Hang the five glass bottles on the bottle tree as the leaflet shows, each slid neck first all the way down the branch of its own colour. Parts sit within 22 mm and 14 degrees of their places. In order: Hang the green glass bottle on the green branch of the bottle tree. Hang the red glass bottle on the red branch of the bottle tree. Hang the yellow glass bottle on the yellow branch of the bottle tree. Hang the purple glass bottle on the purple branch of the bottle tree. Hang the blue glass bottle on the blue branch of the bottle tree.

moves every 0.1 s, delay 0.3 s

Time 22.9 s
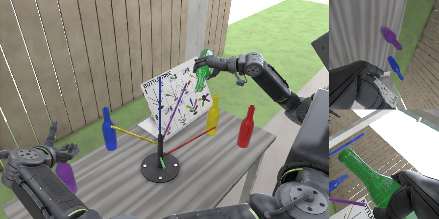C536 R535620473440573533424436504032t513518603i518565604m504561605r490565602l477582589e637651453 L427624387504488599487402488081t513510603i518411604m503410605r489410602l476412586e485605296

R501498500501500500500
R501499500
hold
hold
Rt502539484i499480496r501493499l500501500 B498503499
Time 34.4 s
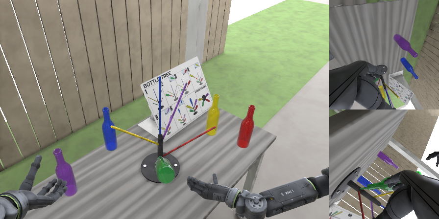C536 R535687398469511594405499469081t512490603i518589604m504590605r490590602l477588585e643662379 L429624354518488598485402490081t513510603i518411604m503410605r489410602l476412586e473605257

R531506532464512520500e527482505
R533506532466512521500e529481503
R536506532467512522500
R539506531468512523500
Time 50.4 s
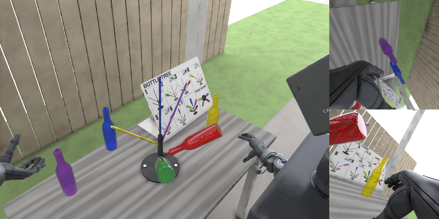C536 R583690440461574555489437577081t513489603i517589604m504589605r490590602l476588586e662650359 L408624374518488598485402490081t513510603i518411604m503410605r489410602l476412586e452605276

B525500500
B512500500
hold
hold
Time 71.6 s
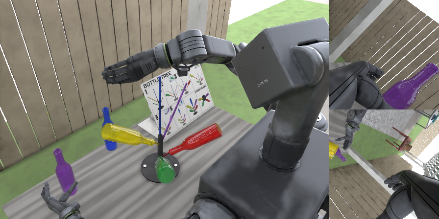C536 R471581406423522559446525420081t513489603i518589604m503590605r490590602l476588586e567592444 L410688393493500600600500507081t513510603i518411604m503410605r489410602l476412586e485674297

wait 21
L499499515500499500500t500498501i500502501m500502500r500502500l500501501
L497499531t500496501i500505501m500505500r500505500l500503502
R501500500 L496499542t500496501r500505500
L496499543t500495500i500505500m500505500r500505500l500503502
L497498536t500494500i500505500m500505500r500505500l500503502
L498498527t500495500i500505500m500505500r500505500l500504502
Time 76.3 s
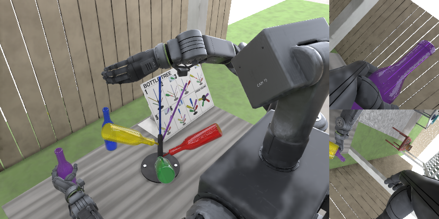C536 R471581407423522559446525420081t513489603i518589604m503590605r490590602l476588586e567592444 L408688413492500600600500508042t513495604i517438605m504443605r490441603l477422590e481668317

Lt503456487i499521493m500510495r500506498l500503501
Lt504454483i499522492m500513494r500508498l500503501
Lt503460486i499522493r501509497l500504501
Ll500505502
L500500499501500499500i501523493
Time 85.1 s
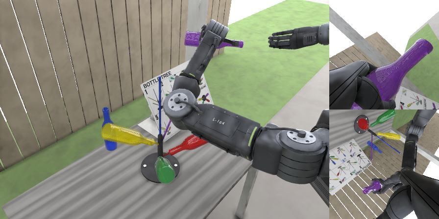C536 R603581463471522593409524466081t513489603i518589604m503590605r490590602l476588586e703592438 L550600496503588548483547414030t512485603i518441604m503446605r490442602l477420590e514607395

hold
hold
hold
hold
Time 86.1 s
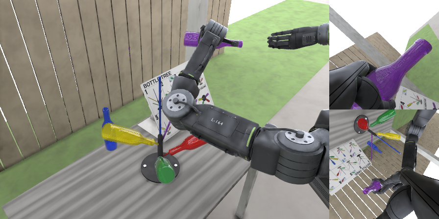C536 R603581462471522593409524466081t513489603i518589604m503590605r490590602l476588586e703592438 L550600496503588548483547414029t512485603i516441604m503446605r490442602l477420590e514607395

L498503508498514535500
L498504508497516538500l500498499
L497504507497517539500
L496504507497517539500
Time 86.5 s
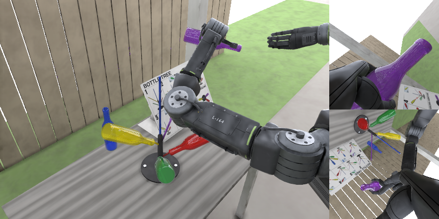C536 R603581462471522593409524466081t513489603i518589604m503590605r490590602l476588586e703592438 L549601497490588547467542415029t512485602i516441604m503445605r489442602l476419590e515605397

L495505506497517539500t502463489m501513494r500510496l501501500
L494505506496517539500
L492506505496517539500l501500500
L491507504496518538500r501509497l501510503e504491503
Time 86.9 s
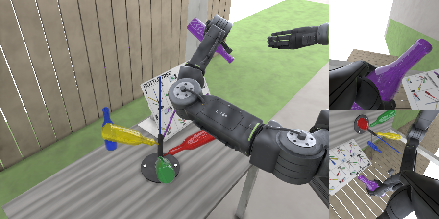C536 R603581463471522593409524466081t513489603i518589604m503590605r490590602l476588586e703592438 L547603500464580549441521422029t512485602i516441604m503445605r489442602l476418589e518601401

L488509502495518538500e501492500
L485510500495518538500e498494497
L482514496494518537500i501521494m501514493l500501500
L480517493494517534500
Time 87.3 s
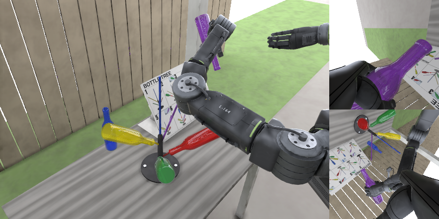C536 R603581463471522593409524466081t513489603i518589604m503590605r490590602l476588586e703592438 L543605503441556558423482439029t512485603i516441604m503445605r489442602l476420589e520598402

L482516492495513527500
L485513493497509519500
L492507495498505511500
hold
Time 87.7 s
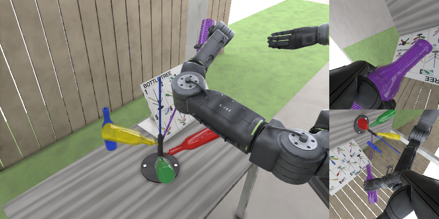C536 R603581462471522593409524465081t513489603i518589604m503590605r490590602l476588586e703592438 L538608504435534567427449455029t513485603i517441604m503446605r489442602l477426591e518596400

hold
L501499498
hold
hold
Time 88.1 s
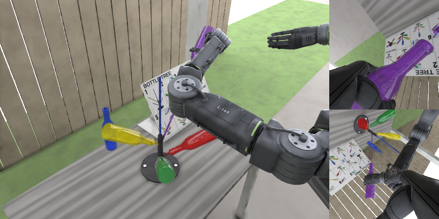C536 R603581462471522593409524465081t513489603i518589604m503590605r490590602l476588586e703592438 L533612502436522573436432465029t513485603i518441604m504446604r489442602l477425591e516597398

Ll498501500
hold
hold
hold
hold
hold
hold
Lt503463488l500501500
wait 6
Lm501513494l501501500
hold
hold
hold
hold
hold
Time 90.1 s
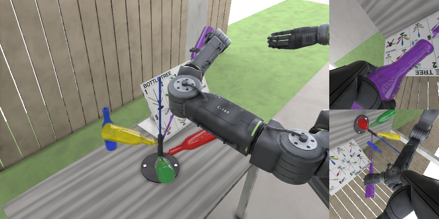C536 R603581462471522593409524466081t513489603i518589604m503590605r490590602l476588586e703592438 L533612502436522573436431465029t513485603i518441604m505445605r489441602l477427591e516597398

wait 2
L501499498500500499500
L499503495500499498500
L497506492500497496500
L495509490
L494510489
L494512488
L493514487
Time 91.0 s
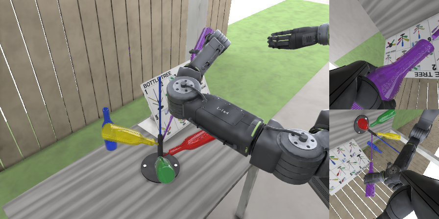C536 R603581462471522593409524465081t513489603i518589604m503590605r490590602l476588586e703592438 L532614501435524572435433464029t513485603i518441604m505445605r489441602l477427591e515598397

L491518483t504464489m499513494r501510497
L488522479
L485528474
L482533470
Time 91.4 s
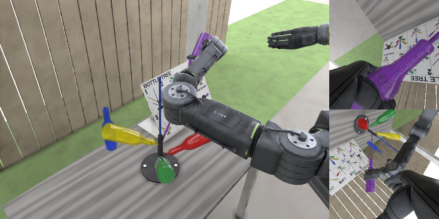C536 R603581462471522593409524465081t513489603i518589604m503590605r490590602l476588586e703592438 L530618497435524572435434463029t513485603i518441604m505445605r489441602l477427591e512600394

L481537468499500500500
L481539468498500500500t502463488i499520495r501509497l500507501
L482540469498500501500
L482540469498500501500l500504501e489509471
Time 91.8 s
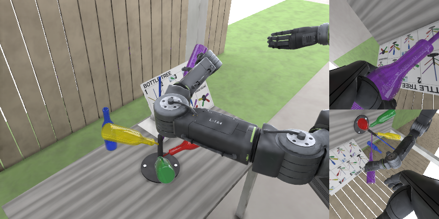C536 R603581462471522593409524465081t513489603i518589604m503590605r490590602l476588586e703592438 L525627490435524572435434463029t514485603i518441604m504446604r490442602l477427591e506605385

L482540469498500501500i499522494e490506471
L482539469497500501500
L485533474
L489526479498500501500
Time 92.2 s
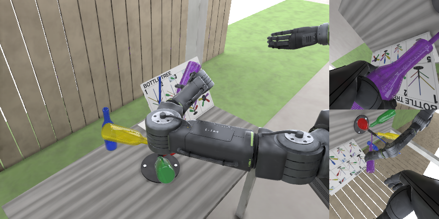C536 R603581462471522593409524465081t513489603i518589604m503590605r490590602l476588586e703592438 L517643478435525571435432465029t514485603i518440604m503446604r490442601l477430591e501609374

L493517486
L496511490
L498506495t501463488i498521494l501502500
hold
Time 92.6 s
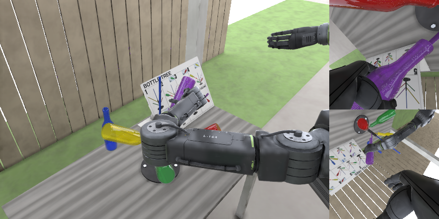C536 R602581462471522593409524465081t513489603i518589604m503590605r490590602l476588586e703592438 L512654469434526571436431466029t514485603i519441604m504446604r490442601l477430591e499611366

hold
hold
hold
hold
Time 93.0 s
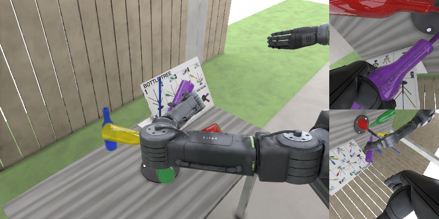C536 R603581462471522593409524466081t513489603i518589604m503590605r490590602l476588586e703592438 L511657468434526571437430467029t513485603i517441604m503446604r490442601l477429591e498611364

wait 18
L502499500t501480496i500511498m500507497r500504499l500501500
Lt501500500i500501500m500501500r500501500l500500501
L503499500t500501500i500499500m500499500r500499500l500499500
Lt500501500i500498500m500498500r500498500l500498500
Li500498500m500498500r500498500l500498500
Lt500501500i500498500m500498500r500498500l500499500
Lt500507501i500491501m500487500r500491500l500493499
Lt500515501i500484500m500477499r500482500l500491497
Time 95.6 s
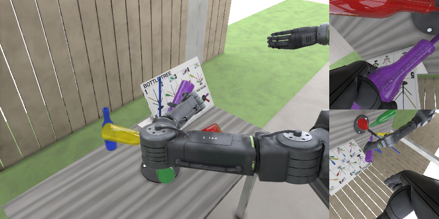C536 R603581462471522593409524466081t513489603i518589604m503590605r490590602l476588586e703592438 L511657468434526571437430467035t513489603i517438605m503443605r490440602l477427591e498611364

Lt500520500i500482500m500478500r500481500l500488495
Lt500517499i500483500m500480500r500483500l500492495
Lt500509499m500487500r500487500l499494497
Li500494500
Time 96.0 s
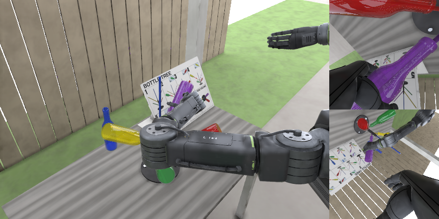C536 R603581462471522593409524466081t513489603i518589604m503590605r490590602l476588586e703592438 L511657468434526571436430467052t513495604i517430605m503432605r490431602l477419590e498611364

Li500497499
hold
hold
hold
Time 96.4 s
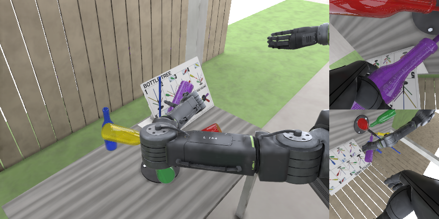C536 R603581462471522593409524466081t513489603i518589604m503590605r490590602l476588586e703592438 L511657468434526571436430467081t513511603i518412605m503411605r490411602l477413586e498611364

hold
hold
hold
hold
L502500499
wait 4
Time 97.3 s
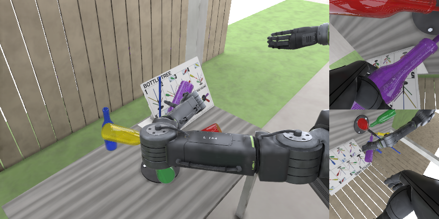C536 R603581462471522593409524466081t513489603i518589604m503590605r490590602l476588586e703592438 L511657468434526571436430467081t513511603i517414605m503410605r490410602l476412585e498611364

hold
L502499500
hold
hold
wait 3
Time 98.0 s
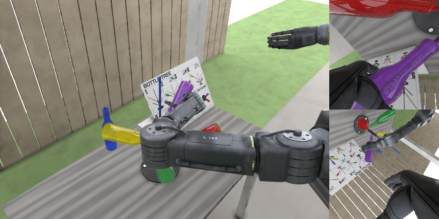C536 R603581462471522593409524466081t513489603i518589604m503590605r490590602l476588586e703592438 L512657468434526571436430467081t513511603i517414605m503410605r490410602l476412585e498611364

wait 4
L502499498
L507497493
L514494486
L525490473500500501500
L535485464500500500500
L543477472502495492500
L547469489505490482500
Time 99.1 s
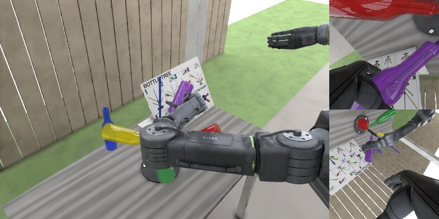C536 R603581462471522593409524465081t513489603i518589604m503590605r490590602l476588586e703592438 L513656466434526571436430467081t513511603i517413605m503410605r490410602l476412585e498611363

L545464510507485474500
L540463523508482468500
L530462529508481466500
L522463530508480465500e508496529
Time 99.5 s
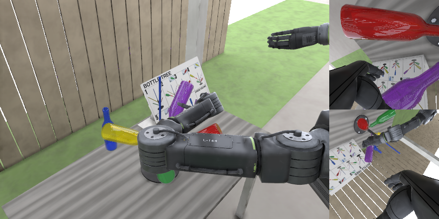C536 R603581462471522593409524466081t513489603i518589604m503590605r490590602l476588586e703592438 L526649457433530568433436462081t513511603i517413605m503410605r490410602l476412585e497610361

L513463528507480465500
L507463526506480465500
L500463524505480465500
L495464522503480465500
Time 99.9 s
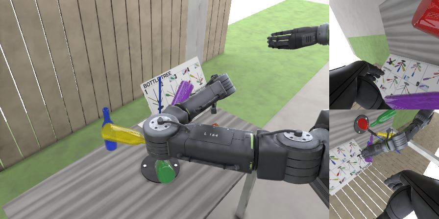C536 R603581463471522593409524466081t513489603i518589604m503590605r490590602l476588586e703592438 L537639464434548558425464444081t513511603i517412605m503410605r490410602l476412585e500610372

L490464519502481464500
L487464516501481464500
L484464512500482464500
L481464509500483464500
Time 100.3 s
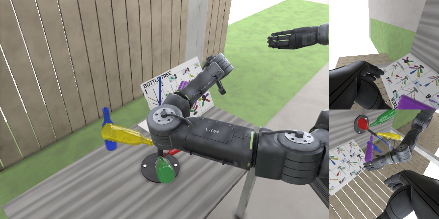C536 R603581462471522593409524466081t513489603i518589604m503590605r490590602l476588586e703592438 L539626474449573545436502423081t513511603i517412605m503410605r490410602l476412585e503608379

L479466507499485464500
L479468504499486466500
L483475502499490472500
L488482501500493480500e499496498
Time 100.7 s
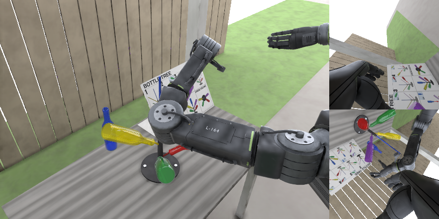C536 R603581462471522593409524466081t513489603i518589604m503590605r490590602l476588586e703592438 L535615479476590535460524411081t513511603i517412605m503410605r490410602l476412585e504606381

L494490500500496489500
hold
hold
hold
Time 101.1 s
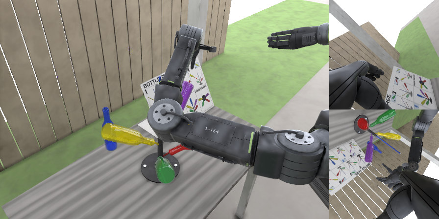C536 R603581462471522593409524466081t513489603i518589604m503590605r490590602l476588586e703592438 L529606480505595532483532407081t513511603i517412605m503410605r490410602l476412585e504605381

hold
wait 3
B500506500
B501516500
B502526500
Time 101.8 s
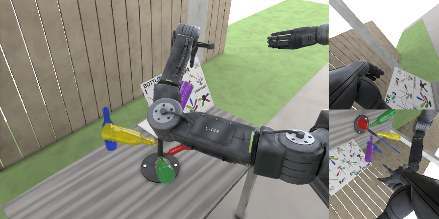C536 R603581462471522593409524466081t513489603i518589604m503590605r490590602l476588586e703592438 L528605481508594532486533407081t513511603i517412605m503410605r490410602l476412585e503604380

B503536500
B504545500
B504552500
B505556500
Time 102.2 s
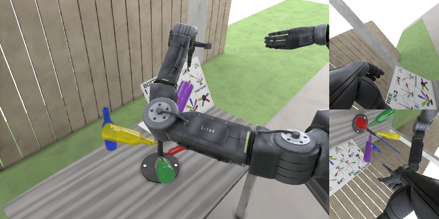C536 R600581462470522593409524465081t513489603i518589604m503590605r490590602l476588586e697592437 L526604480507594532486533407081t513511603i517412605m503410605r490410602l476412585e498604380

B505560500
B505562501
B505563501
B505561500
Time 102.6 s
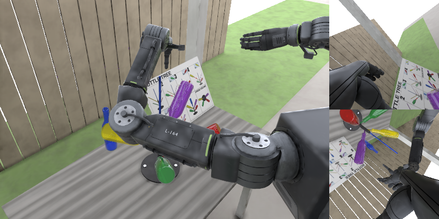C536 R576581459471522593409524465081t513489603i518589604m503590605r490590602l476588586e676592435 L501605478508594532486533407081t513511603i517412605m503410605r490410602l476412585e476604377

B504556500
B504550500
B504544500
B503536500
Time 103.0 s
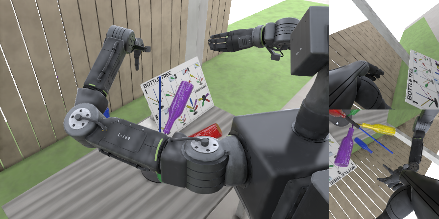C536 R548581456471522593409525465081t513489603i518589604m503590605r490590602l476588586e649592432 L474605474508594532486533407081t513511603i517412605m503410605r490410602l476412585e450604374

B502526500
B501515500
hold
hold
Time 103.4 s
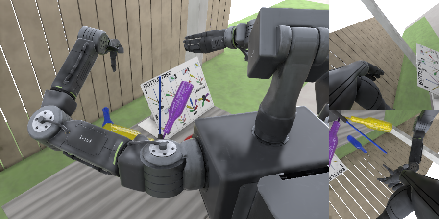C536 R529581454471522593409525465081t513489603i518589604m503590605r490590602l476588586e631592429 L455605472508594532486533407081t513511603i517412605m503410605r490410602l476412585e431604372

hold
hold
hold
hold
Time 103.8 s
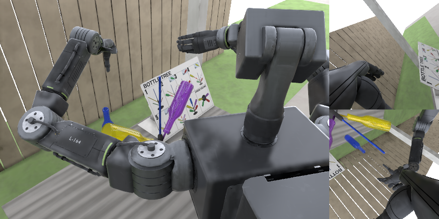C536 R526581453471522593409524465081t513489603i518589604m503590605r490590602l476588586e627592429 L452605472508594532486533407081t513511603i517412605m503410605r490410602l476412585e427604372

hold
hold
hold
hold
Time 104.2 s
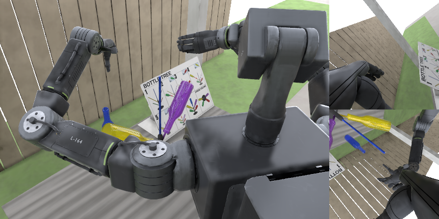C536 R526581454471522593409525465081t513489603i518589604m503590605r490590602l476588586e626592429 L451605472508594532486533407081t513511603i517412605m503410605r490410602l476412585e427604371

hold
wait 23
L498505500501500495500
L494512502501499489500
L487525505503497479500
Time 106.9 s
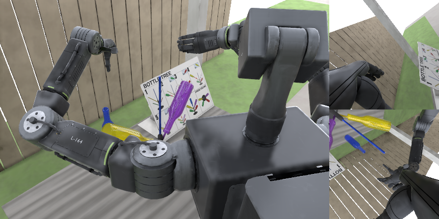C536 R526581454471522593409524465081t513489603i518589604m503590605r490590602l476588586e626592429 L452605472508594532486533407081t513511603i517412605m503410605r490410602l476412585e427604371

L482536507504496470500
L477547505506493463500
L474553500506491460500
L473557492506488459500
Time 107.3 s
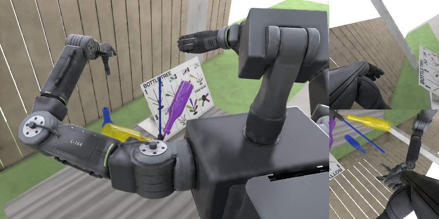C536 R526581453470522593409524465081t513489603i518589604m503590605r490590602l476588586e626592429 L450610473522591534493536407081t513511603i517412605m503410605r490410602l476412585e426607370

L472560484506486459500
L473562476505484461500
L473563471503484464500
L476566468502484467500
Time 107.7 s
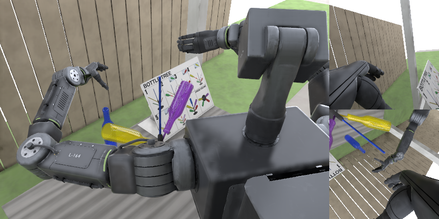C536 R526581454470522593409524465081t513489603i518589604m503590605r490590602l476588586e626592429 L442628473557570543521539410081t513511603i517412605m503410605r490410602l476412585e425619362

L479569469502484469500
L483574471504483471500
L487577475505482472500
L495578480506482474500
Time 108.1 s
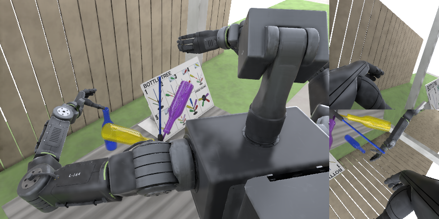C536 R526581453470522593409524465081t513489603i518589604m503590605r490590602l476588586e626592429 L433649465571540558551526418081t513511603i517412605m503410605r490410602l476412585e427633349

L503574487507483476500
L510560494506486481500e563548514
L514542499505490487500
L512522501503495493500
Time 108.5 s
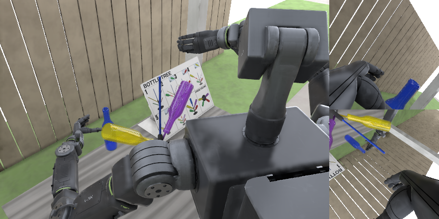C536 R526581453470522593409524465081t513489603i518589604m503590605r490590602l476588586e626592429 L428674457566514574573509432081t513511603i517412605m503410605r490410602l476412585e441656342

hold
L503501501
L501499500500500500500
hold
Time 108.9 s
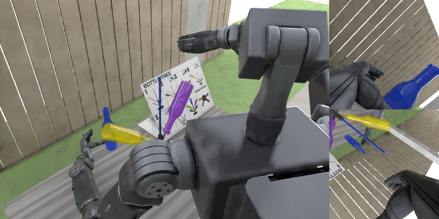C536 R526581454471522593409524465081t513489603i518589604m503590605r490590602l476588586e626592429 L430687456559501581581501441081t513511603i517412605m503410605r490410602l476412585e459669345

hold
hold
hold
hold
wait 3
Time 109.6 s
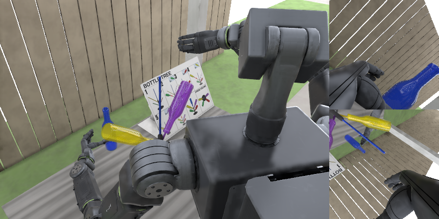C536 R526581454471522593409524465081t513489603i518589604m503590605r490590602l476588586e626592429 L431688457559500581581500441081t513511603i517412605m503410605r490410602l476412585e459669346

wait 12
L510499513t500490501i500504500m500505500r500504500l500503502
L520498526i500505500r500505500l500504502
L526498535t500491501i500504500m500506500
L526498535t500493500i500500499m500506500r500504500l500503501
L522499529t500493500m500506500r500505500l500500501
L517499522i500497498m500505500l500501501
